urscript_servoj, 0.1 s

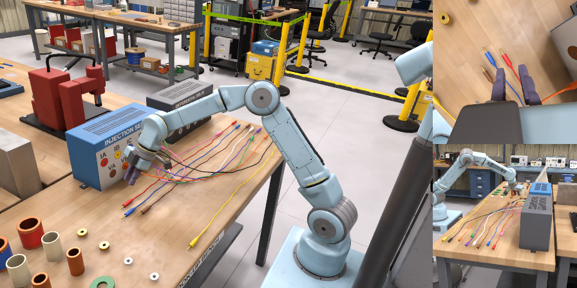R joints 10 39 35 87 -9 47 -67, 646 203 971, 20 47 -86, 92 -38 1, 22. Torso joints 446. Camera 37 811 1596, 40 -77 -50, -87 -49 6
servoj([0.1738, 0.6737, 0.6132, 1.5104, -0.1517, 0.8191, -1.1750])
rq_move(178)
set_torso([0.446])

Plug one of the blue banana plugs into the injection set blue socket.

servoj([0.1894, 0.7223, 0.6958, 1.4817, -0.2095, 0.9275, -1.3675])
